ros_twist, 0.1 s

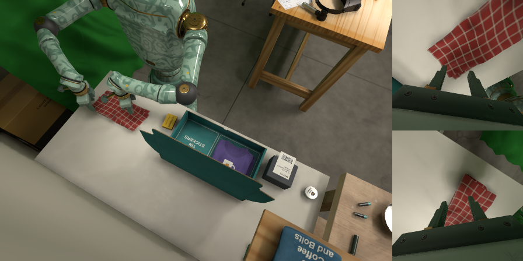R 527 -105 876, -1 -1 -100, -77 -64 1, 49. L 451 73 879, -1 0 -100, -76 -65 1, 50. Base. Camera 792 599 1864, -36 -17 -92, -46 89 2

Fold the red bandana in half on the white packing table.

right_twist: {linear: {x: -0.012, y: -0.044, z: -0.004}, angular: {x: -0.03, y: -0.06, z: -0.53}}
right_gripper: {position: 0.049}
left_twist: {linear: {x: 0.056, y: 0.036, z: -0.010}, angular: {x: 0.01, y: 0.04, z: -0.59}}
left_gripper: {position: 0.050}
cmd_vel: {linear: {x: 0.000, y: 0.000}, angular: {z: 0.00}}
